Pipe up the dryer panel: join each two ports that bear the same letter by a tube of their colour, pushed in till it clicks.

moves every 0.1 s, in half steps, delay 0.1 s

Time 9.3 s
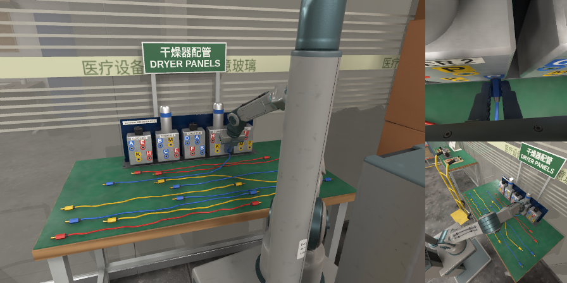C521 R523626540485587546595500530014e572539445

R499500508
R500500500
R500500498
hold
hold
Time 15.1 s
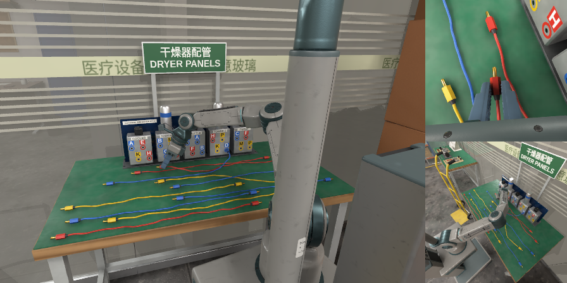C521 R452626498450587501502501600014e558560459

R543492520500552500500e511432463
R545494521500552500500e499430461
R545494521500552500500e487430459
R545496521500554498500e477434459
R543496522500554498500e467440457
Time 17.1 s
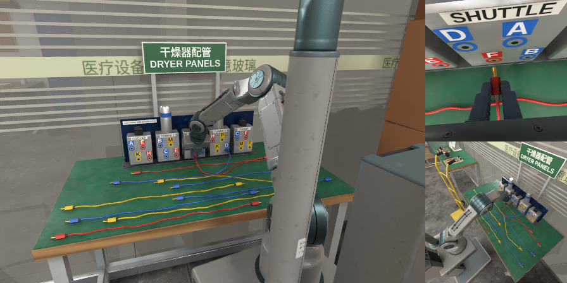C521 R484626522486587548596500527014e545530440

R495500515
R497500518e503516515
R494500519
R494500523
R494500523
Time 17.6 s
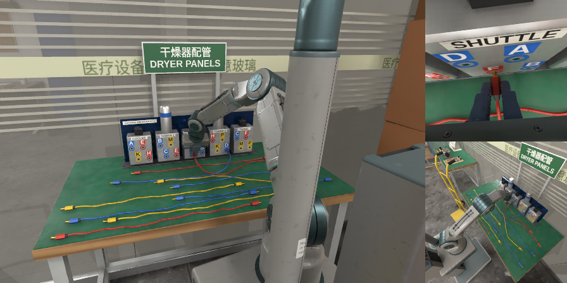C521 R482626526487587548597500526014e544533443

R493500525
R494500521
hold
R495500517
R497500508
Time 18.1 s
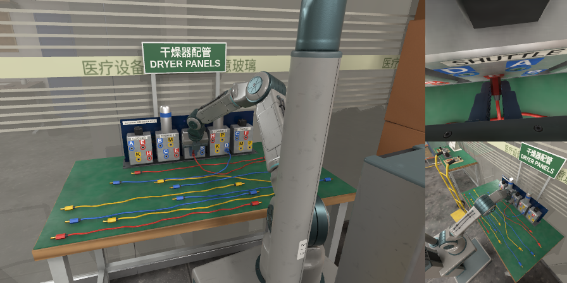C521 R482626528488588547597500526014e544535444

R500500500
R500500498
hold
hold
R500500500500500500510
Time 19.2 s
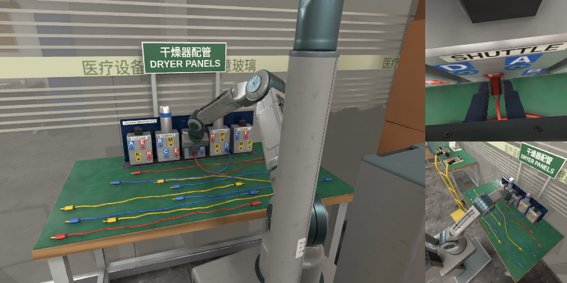C521 R482626528487586549597500526020e544534443

R504462454500482500500
R496458434500468500500
R479470425500454500500
R459484433498448500500e549498497
R443494447498446498504e539524521
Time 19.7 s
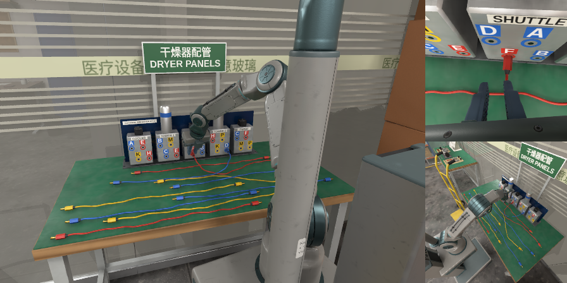C521 R480618513474586543585500552020e554526437

R428506462500444500500
R418508471500444500500
R413508476500444500500
R411508477500444500500
R413510478498444500500
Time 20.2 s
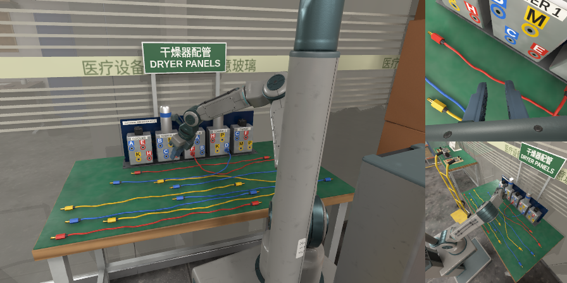C521 R458619503456587524548500588024e555541449

R413510478500444500500e462586552
R411510477500444500500
R415510478500446500500
R419508479500450500500
R430508483500456502500
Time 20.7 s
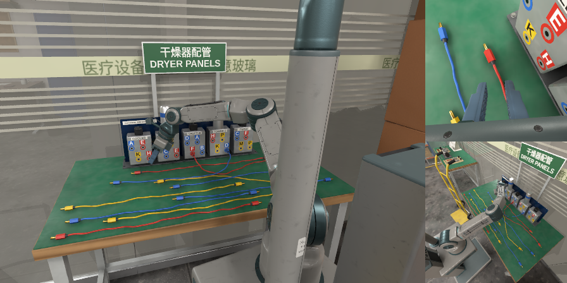C521 R435621497451587498497500600024e539563459

R446506486502464502500
R463504489502476500500
R481500494500488500500
hold
hold
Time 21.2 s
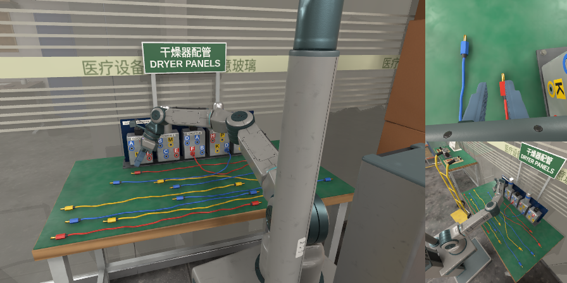C521 R424622494452587486473500596024e528569459

hold
hold
hold
R501518508504500501500
R501536514506498501500
R501542514506498501500
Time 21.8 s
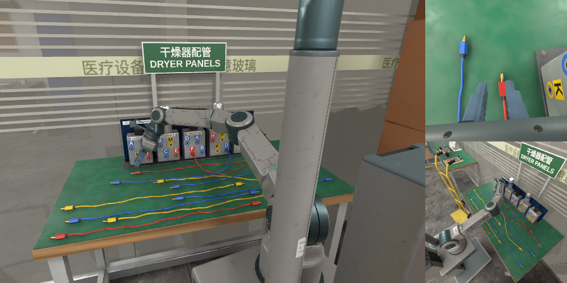C521 R424625495451587488473498596024e528571459

R500538510e501524506
R501532504e501524506
R501524504
R500514500
hold
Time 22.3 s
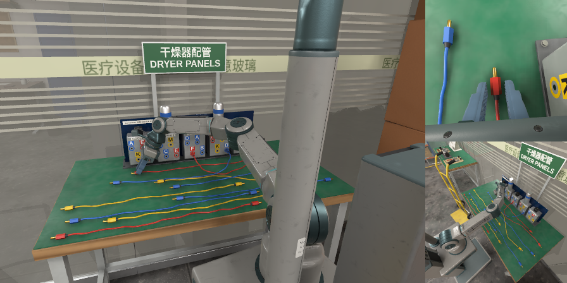C521 R424633497451587489473497596024e529575460

hold
hold
R500498500500500498476
hold
hold
hold
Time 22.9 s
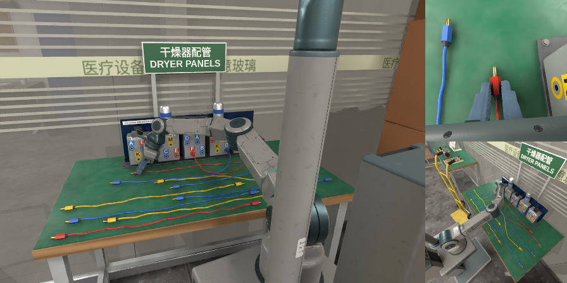C521 R424634497452587489473497596014e528575460

R503490494500504502500
R507472485500514502500
R512464482500526500500
R515468486500538500500
R516478493498546500500
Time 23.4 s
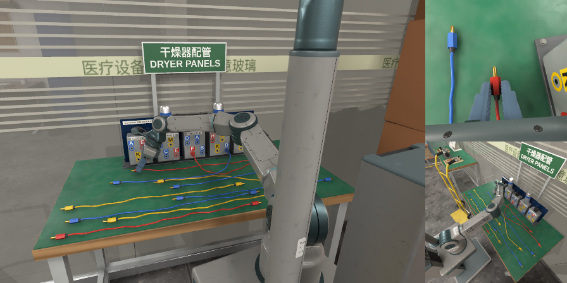C521 R425629495450587495483496598014e533569460

R516484499498552500500e514436478
R513488505498554500500
R513492506498552500500
R513494506498552502500
R513494506500554502500
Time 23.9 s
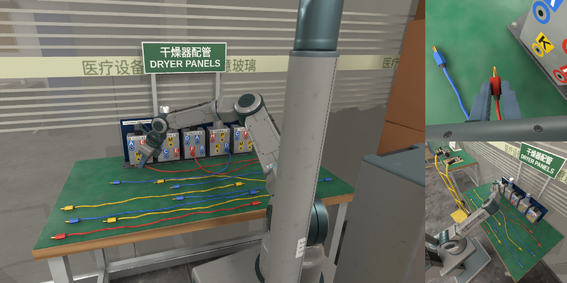C521 R429625495454587519535498594014e534548451

R515494509500554500500
R515494509498552500500e463458461
R514496511498554502500e464468465
R516498513500554502500e459476468
R513498519500552500500e458488474
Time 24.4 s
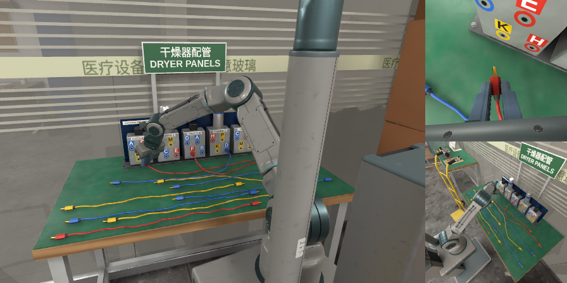C521 R433624498468587538576499565014e524537440

R511502527500550500500
R506508534500544502500
R503512539500536502500
R502510533500524500500
R501506516
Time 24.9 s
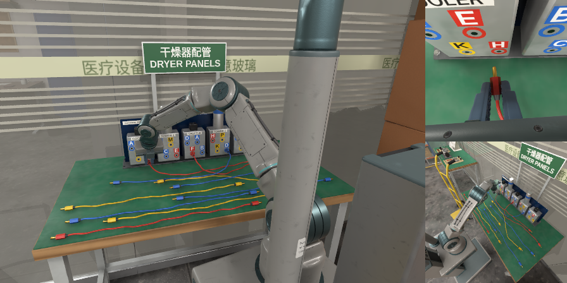C521 R435626506485587547595500530014e514540439

hold
hold
hold
R497498508500502502500
R495498513500504502500
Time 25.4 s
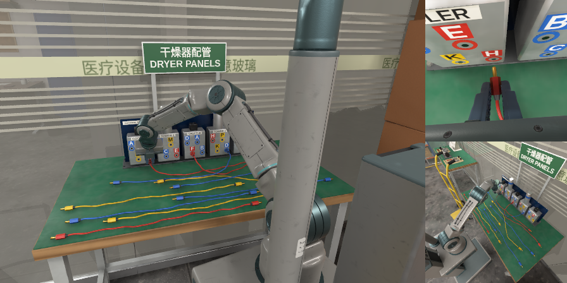C521 R435626507486587548596500528014e514541439

R495500515
R495500515
R494500519
R494500521
R494500523
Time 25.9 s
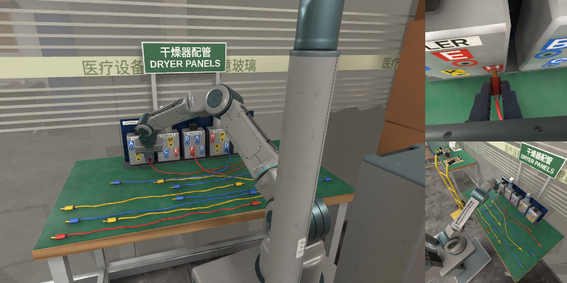C521 R434626512486587548596500527014e512544441

R494500523
R494500523
R494500519
hold
hold
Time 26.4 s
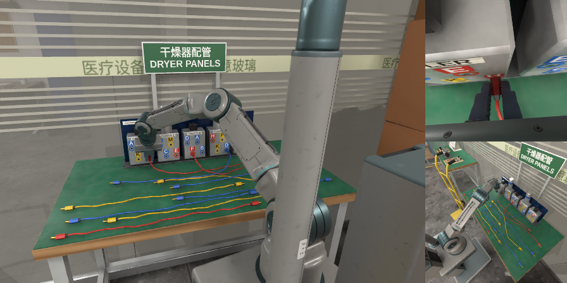C521 R433626514487588546596500527014e511547442

R496500509
R500500500
R500500498
hold
hold
R500500500500500500510
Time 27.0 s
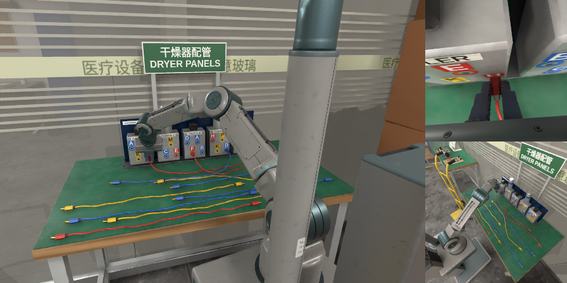C521 R434626514486587548596501527014e512546441

R500500500500500500506
hold
hold
hold
hold
R508480479500492500500
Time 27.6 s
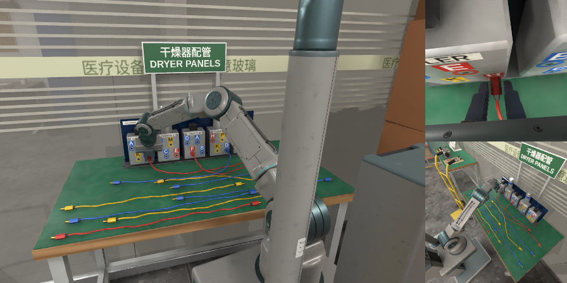C521 R434626514486587548596501527020e512546441

R516462458500480500500e543452488
R524456446502464500500e565444488
R527470442500452500500e577448490
R533484443500446500500e582460497
R537494446500444500504e586474506
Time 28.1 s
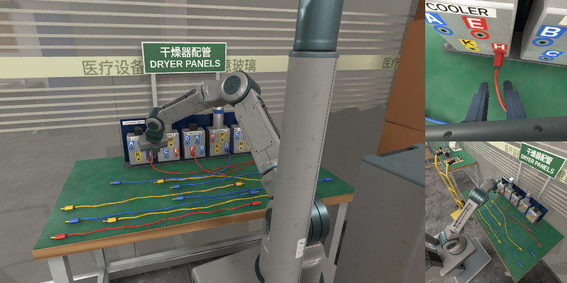C521 R439618501472586542584500554020e524534439

R540504448498442498500e589490514
R544506449498442498500e592506521
R546508452500442500500e597520526
R546508452500442502500e598534530
R546510452498442500500e595546534
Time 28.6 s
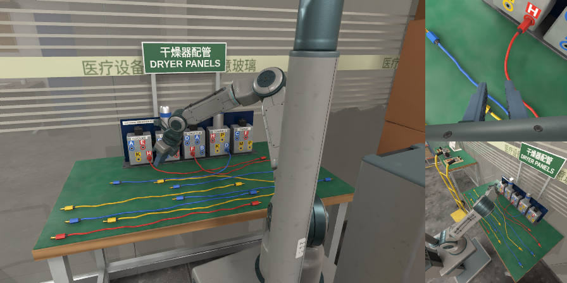C521 R450619487455586523544499590024e548532442

R548510452498442500500e589556533
R548510452498442500500e584562530
R547510454500444500500e573564526
R543510455500448500500
R538508458498452500500
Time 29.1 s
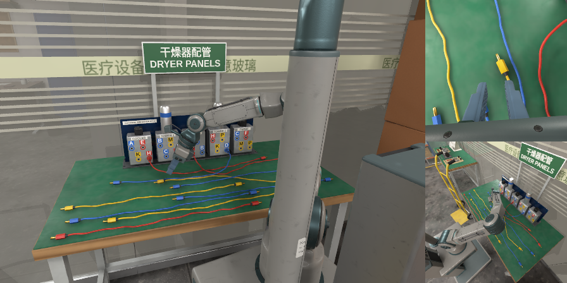C521 R464621473450587494488499599024e575549451

R531506467498462500500
R522506478500474500500
R512504490500486500500
hold
R498500500
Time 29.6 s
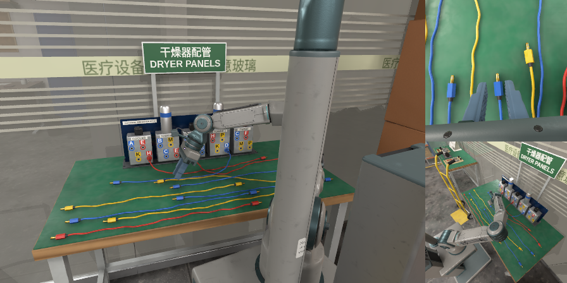C521 R469623468452586483467500594024e580555452

hold
hold
hold
R502518502
R503536505500498500500
R503542505
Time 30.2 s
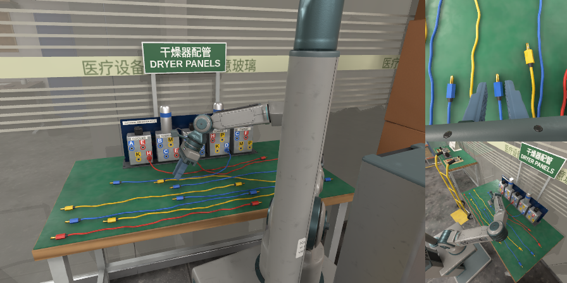C521 R469625468453586483467500594024e579557453

R502538502e500524510
R502532500
R500526502
R500512500
hold
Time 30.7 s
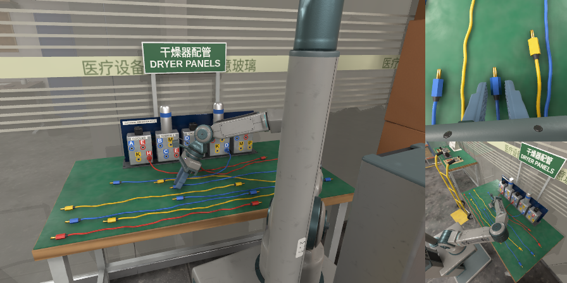C521 R470634468453586483466500594024e579561455

hold
R500500500
R500500500500500500476
hold
R500500500
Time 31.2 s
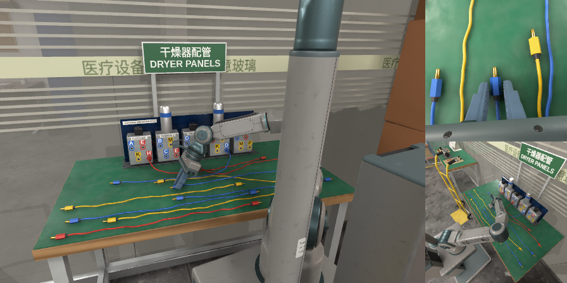C521 R470634468453586483466500594014e579561455

hold
R500498500500502500500
R497482506500512500500
R495464513500524500500
R492464523500536500500
R488472534500546500500
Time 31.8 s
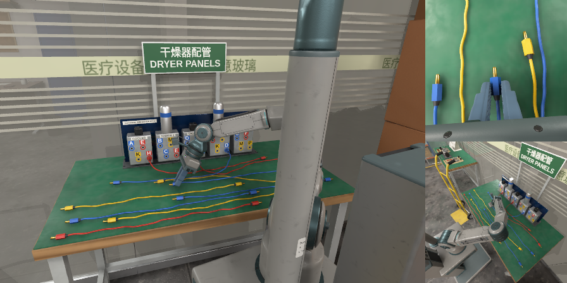C521 R469629470451586489478500598014e578553452

R484482544500550500500
R481486545500554500500e456440476
R483492548500554500500
R483494548500554500500
R483494550500554500500
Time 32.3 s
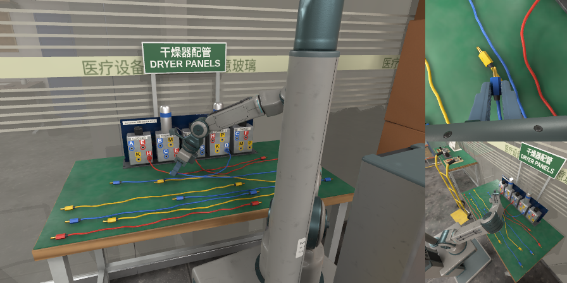C521 R465626481451587510522500598014e569540446

R483494548502556500500
R483494548502556500500
R483494548500554500500e419472475
R484494552500554500500e424488484
R484496554500554500500e425498488
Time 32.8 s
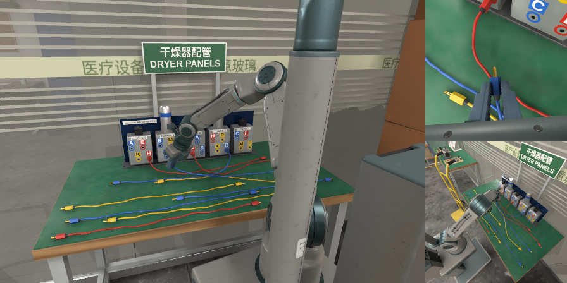C521 R460624496465587535571500571014e543527437

R480500553500554500500e426510494
R482504556500552500500e432522506
R484510556502542500500
R485512548502530500500
R491510527500516500500
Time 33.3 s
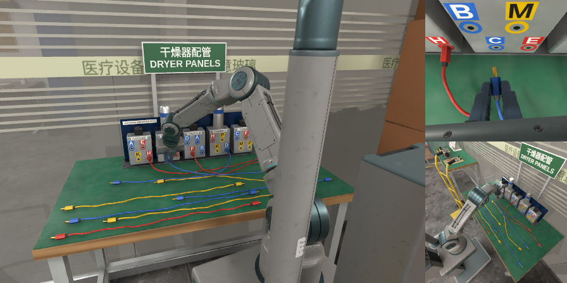C521 R455625511483586547594500533014e527533439

R497502508
hold
R500500500500500500500
hold
R497500506500502500500
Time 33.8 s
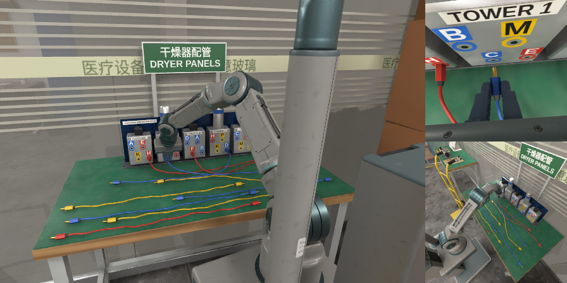C521 R454626513486587548596500528014e526534439

R496500511502504500500
R495500515
R495500515
R495500517
R494500521
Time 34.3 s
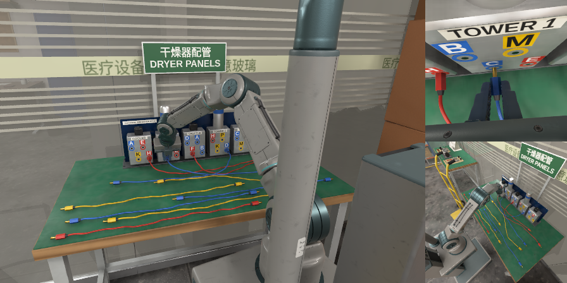C521 R453626516486586549596500527014e524537441

R493500525
R494500523
R493500525
R493500525
hold
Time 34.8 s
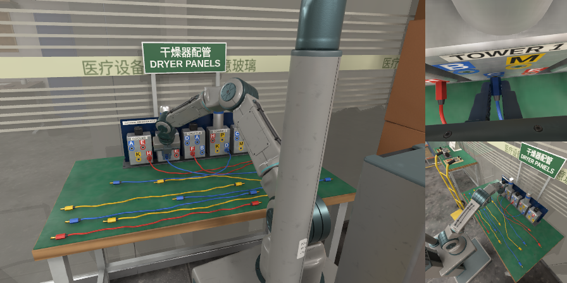C521 R452626519487587547596500526014e523540443

R495500517
R498500510
R500500500
R500500498
hold
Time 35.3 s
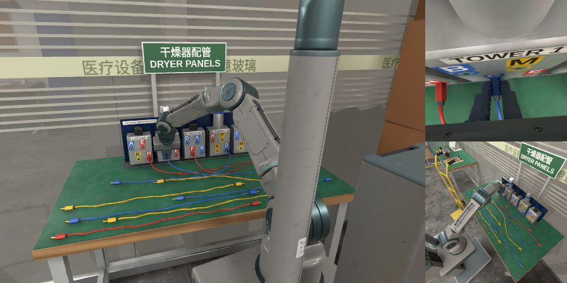C521 R452626519486587548596500527014e524539442

R502500500
hold
R502500500500500500510
R502500500500500500506
hold
hold
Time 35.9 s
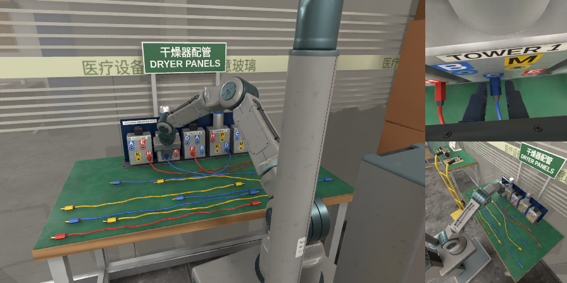C521 R452626519486586548596500527021e524539442

hold
hold
R508480481500508500500
R520462459500518500500e506458467
R544458439500532500500e509442451
R567470433500546500504e509438441
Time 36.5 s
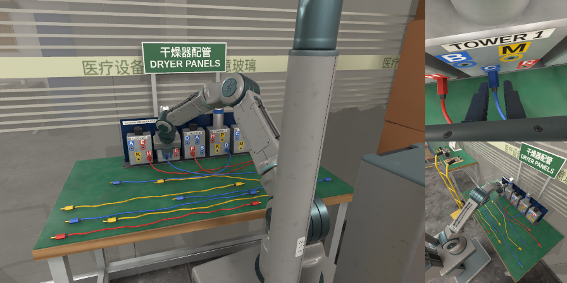C521 R455621513491586550598500518020e525530435

R585482438500552500500
R596494445498556500500
R601504450498558500500
R601508450498556500500
R603510450498556500500
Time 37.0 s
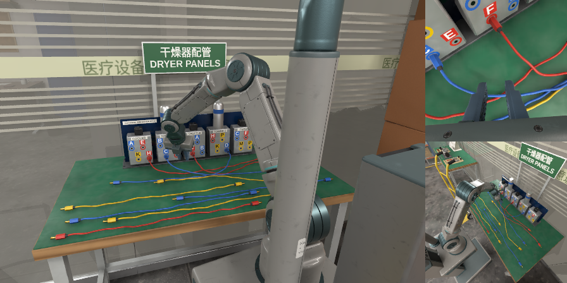C521 R480618497516586548595501468024e528518422

R604510452498558500500
R604510452498558500500
R604510452498556500500e521484484
R603508452498556500500e525486488
R600508454498556498500
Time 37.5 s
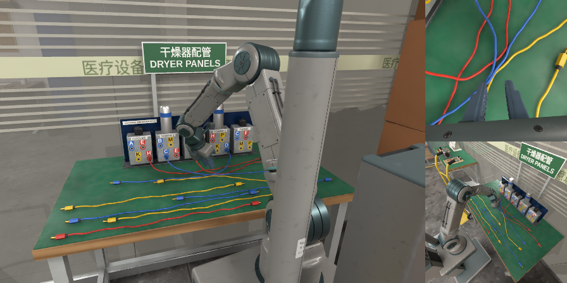C521 R505621486535587535569501428024e532514416

R592508456500552498500
R580508462500544500500
R562504471500534500500
R542504479498524500500
R521502488498512500500
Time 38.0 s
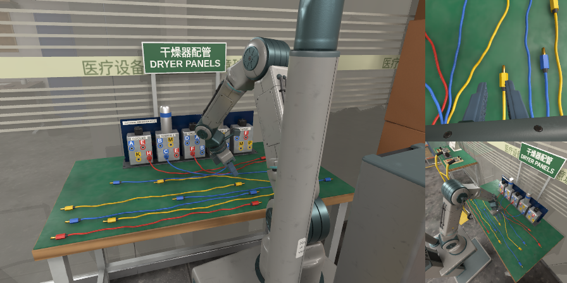C521 R528623475547587516532500405024e537511413

R507500497500504500500
hold
hold
R500500500
R500502500
R500518500
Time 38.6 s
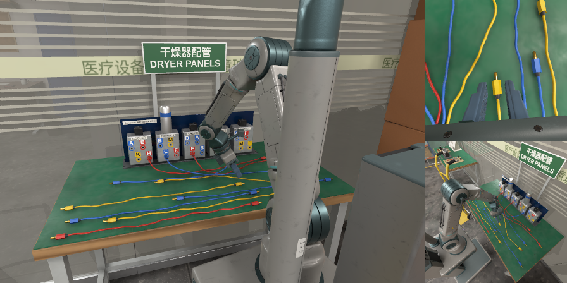C521 R531623473548587513526500404024e537510413

R500534500
R500540502500498500500
R500538502
R500532500
R500524500
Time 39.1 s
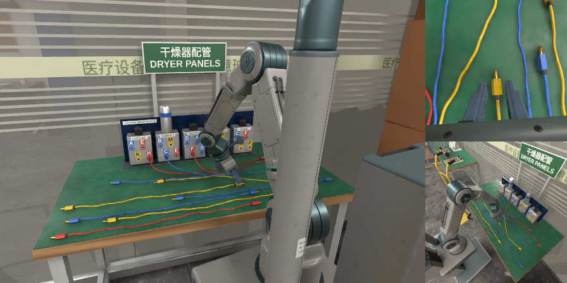C521 R531631474548587514527500404024e535513418

R500512498
hold
R500500500
hold
R500500500500500500476
hold
